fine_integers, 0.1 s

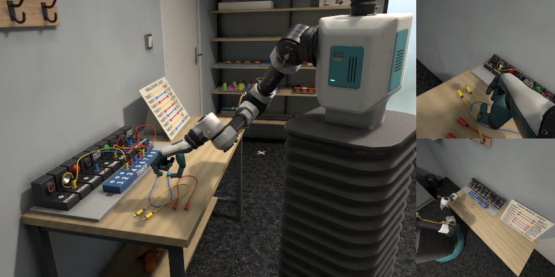R 374 -428 823, 31 -3 -95, 68 -69 24, 11, tips 18 28 107, 17 66 107, 6 43 74, -10 41 66, -21 39 59. Base. Camera 966 359 1307, -67 -66 -34, -70 72 -3
37387,-42821,82332,27254,11646,4184,1137,1759,2821,10659,1737,6608,10748,650,4308,7438,-964,4064,6554,-2135,3924,5942,0,0,0

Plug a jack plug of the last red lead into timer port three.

35090,-40795,81126,28718,10874,5130,1165,1743,2792,10599,1668,6557,10739,648,4324,7386,-965,4071,6508,-2118,3924,5945,9,-8,7
